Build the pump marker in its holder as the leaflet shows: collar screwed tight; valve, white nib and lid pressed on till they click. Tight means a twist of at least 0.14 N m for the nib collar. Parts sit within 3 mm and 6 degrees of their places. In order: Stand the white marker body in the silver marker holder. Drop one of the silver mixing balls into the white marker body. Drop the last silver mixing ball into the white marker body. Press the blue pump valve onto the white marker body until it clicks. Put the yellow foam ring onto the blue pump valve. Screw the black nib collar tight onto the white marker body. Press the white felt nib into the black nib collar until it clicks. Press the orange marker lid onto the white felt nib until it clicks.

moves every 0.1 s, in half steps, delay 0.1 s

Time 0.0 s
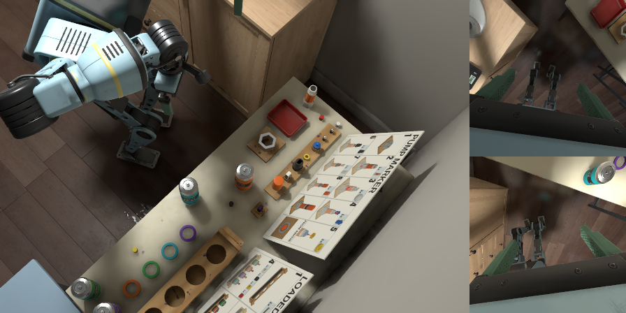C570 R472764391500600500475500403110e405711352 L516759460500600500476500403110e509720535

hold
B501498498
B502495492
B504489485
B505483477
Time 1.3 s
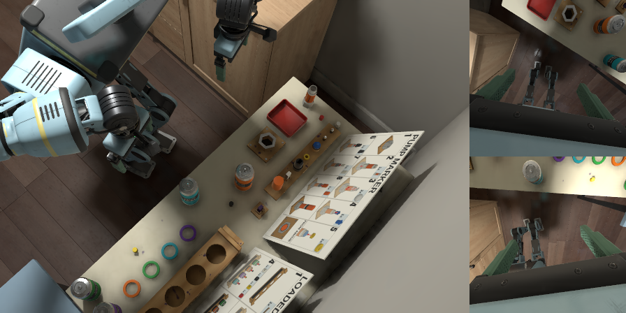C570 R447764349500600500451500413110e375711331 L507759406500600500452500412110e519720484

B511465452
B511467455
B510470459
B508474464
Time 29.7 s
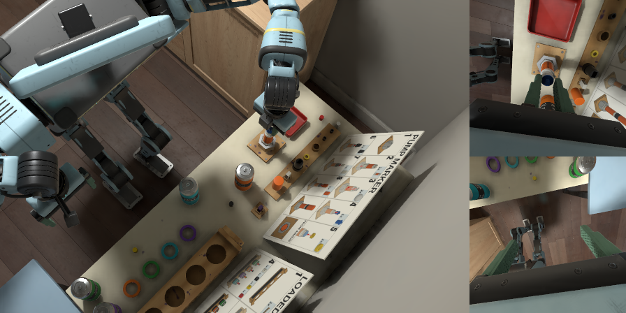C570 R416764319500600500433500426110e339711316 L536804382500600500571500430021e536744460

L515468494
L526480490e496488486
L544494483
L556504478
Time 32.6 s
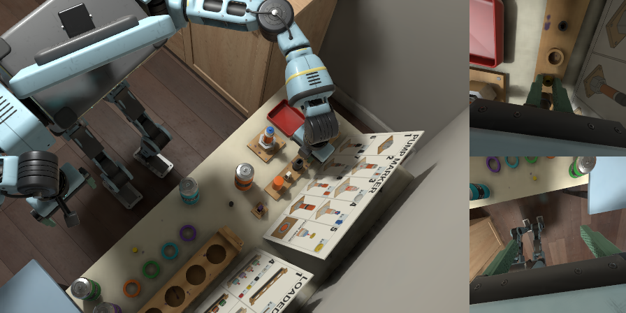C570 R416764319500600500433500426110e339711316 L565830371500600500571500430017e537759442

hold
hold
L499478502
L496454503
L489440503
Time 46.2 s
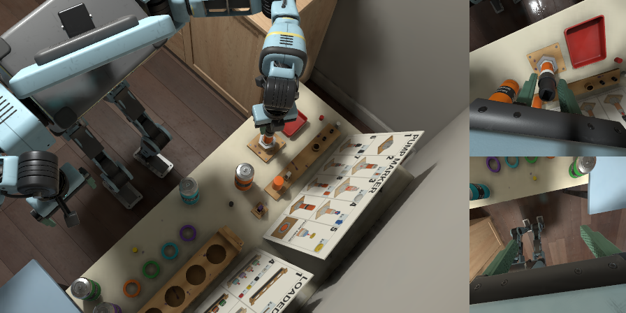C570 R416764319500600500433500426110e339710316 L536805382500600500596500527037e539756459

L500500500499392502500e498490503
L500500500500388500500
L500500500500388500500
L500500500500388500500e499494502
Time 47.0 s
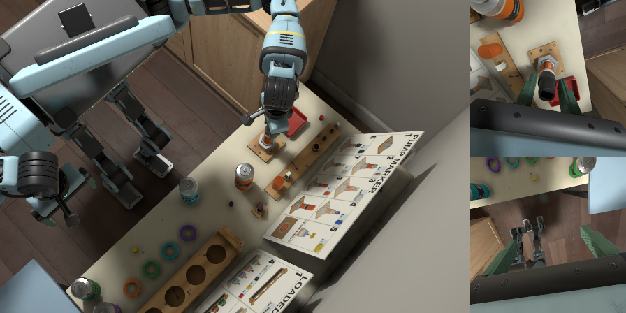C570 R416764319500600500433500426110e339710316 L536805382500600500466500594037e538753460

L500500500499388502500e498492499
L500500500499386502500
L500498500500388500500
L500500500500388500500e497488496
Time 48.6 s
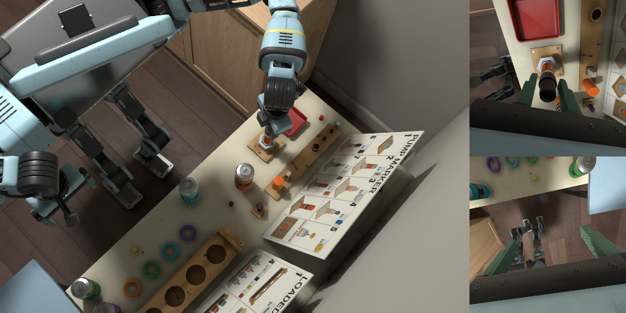C570 R416764319500600500433500426110e339710316 L536805382500600500552500414037e536745459

L500500500500392500500
L500500500500416500500
L500500500500458500500
hold
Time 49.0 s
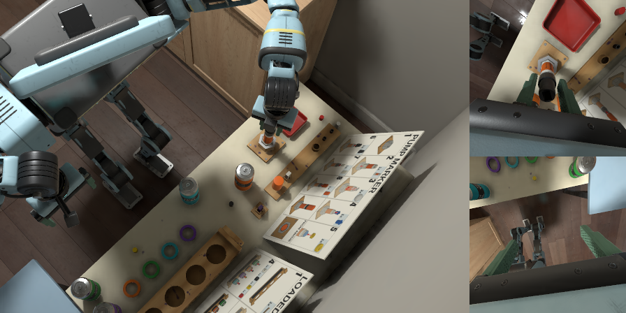C570 R416764319500600500433500426110e339711316 L536805382500600500594500466037e535742459

hold
L500500500500502500481
hold
hold
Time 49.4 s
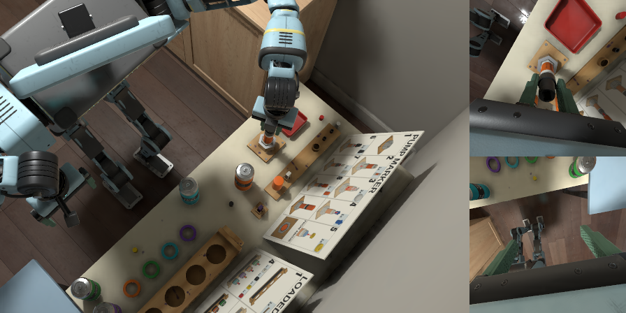C570 R416764319500600500433500426110e339711316 L536805382500600500594500467029e535742459

hold
L500500500500506500500
L500500500500544500500
L500500500500584500500e502506501
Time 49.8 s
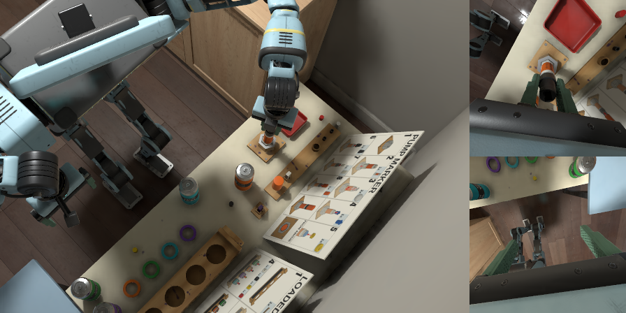C570 R416764319500600500433500426110e339711316 L536805382500600500592500461029e535742459

L499502502500604500500
L499500502500610500500
L499500502500612500500e504512497
L500500500503612499500
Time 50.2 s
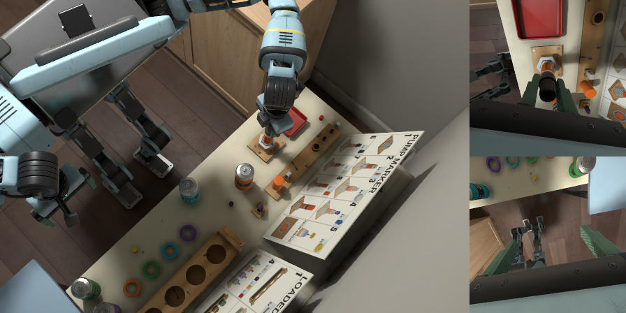C570 R416764318500600500433500426110e339711316 L536805382500600499539499408029e536745460

L500502500503612499500e502506497
L499502502503612499500
L501502503501612498500
L501500503501612498500e502508501
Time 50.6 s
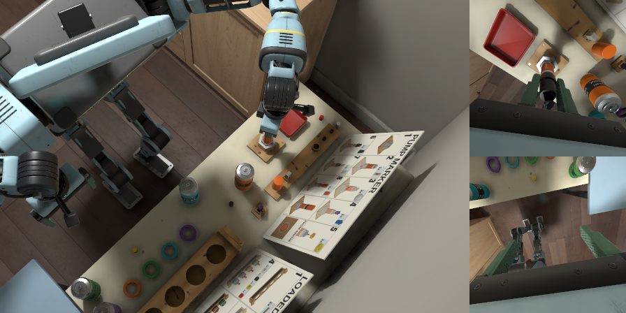C570 R416764318500600500433500426110e339710316 L536805382500600499458499409029e537747460

L501500503503612499500
L502500501503612499500
L502502501501612498500e501504498
L502502501501612498500
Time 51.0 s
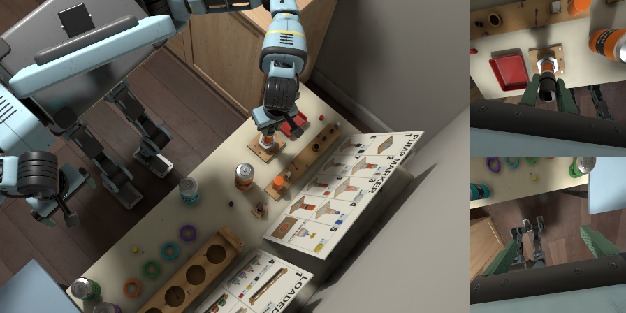C570 R416764318500600500433500426110e339710316 L536805382499600500405499470029e537750460

L502500501499612497500
L502502501501612498500
L502502501501614498500e501506498
L502502501499612497500
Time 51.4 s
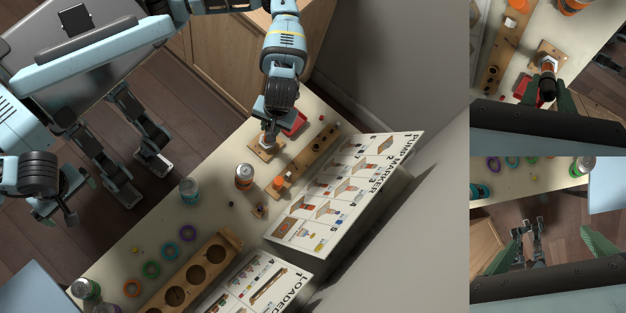C570 R416764319500600500433500426110e339710316 L536805382499600500414499551029e538752460

L502502501499612497500
L502502501501612498500e501504498
L502502501501612498500
L500502500501612498500
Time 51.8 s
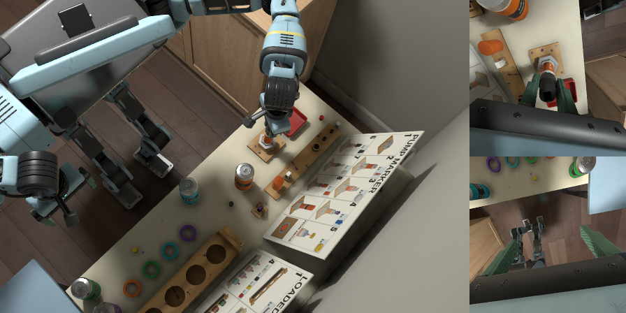C570 R416764319500600500433500426110e339710316 L536805382499600500479500598029e538753460

L500502500501612498500e501506503
L502500501501612498500
L502500501500612500500
L502500501500612500500e500504500
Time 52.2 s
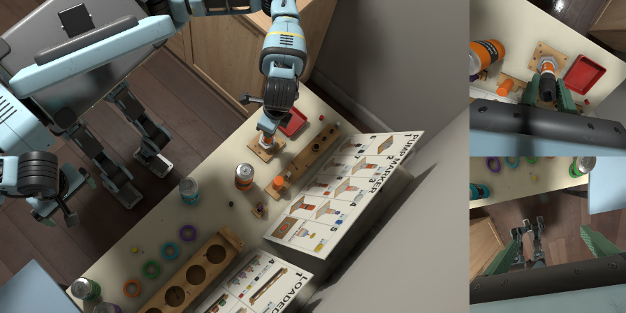C570 R416764318500600500433500426110e339711316 L536805382500600500559500581029e538755460

L500502500501610498500
L500500500501600498500
L502500501501564498500
hold
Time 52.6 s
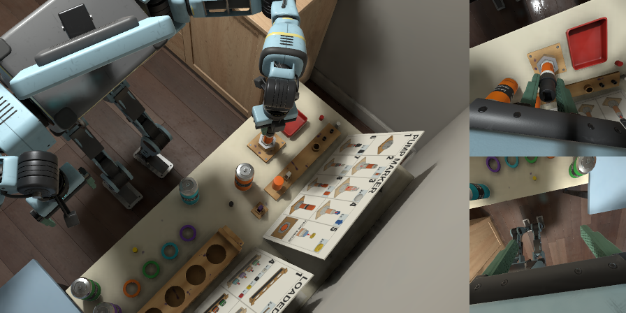C570 R416764319500600500433500426110e339711316 L536805382500600500598500519029e539756459

hold
hold
hold
hold
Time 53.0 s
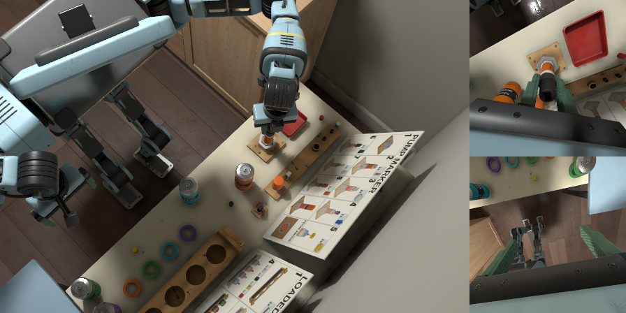C570 R416764319500600500433500426110e339711316 L536805382499600500599501515029e539757459

L500500500501500498510
L500500500501500498508
hold
hold
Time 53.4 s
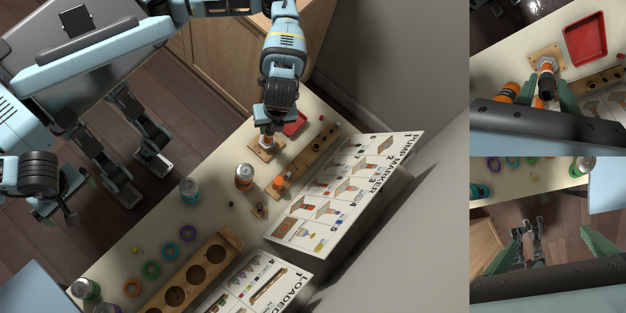C570 R416764319500600500433500426110e339711316 L536805382500600500599500515037e539757459

hold
L500500500500468500500e498492499
L500500500500426500500
L500500500499398502500
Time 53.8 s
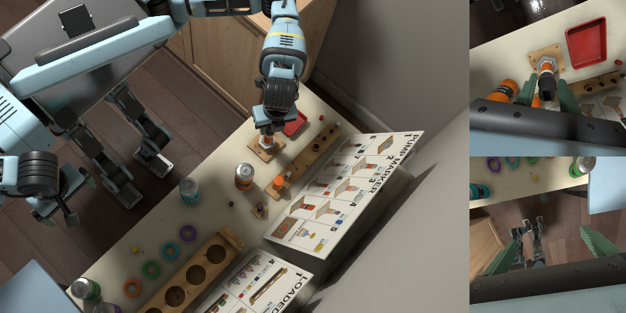C570 R416764319500600500433500426110e339711316 L536805382500600500595500531037e539756459

L500502500499390502500e498490503
L500500500500388500500
L500498500500388500500
L500502500500388500500e499496502
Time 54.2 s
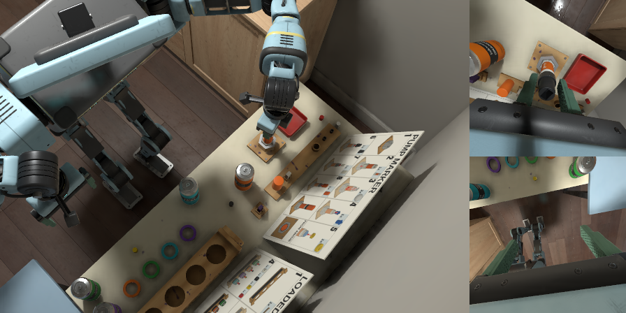C570 R416764319500600500433500426110e339710316 L536805382500600500533500594037e538754460

L500500500500388500500
L500500500500388500500e498490503
L500498500500388500500
L500500500500388500500
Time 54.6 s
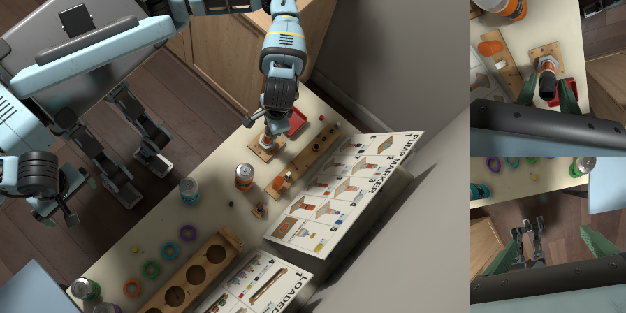C570 R416764319500600500433500426110e339711316 L536805382500600500462500592037e538753460

L500500500499388502500e498490503
L500500500499388502500
L500498500500388500500
L500502500500388500500e498492499
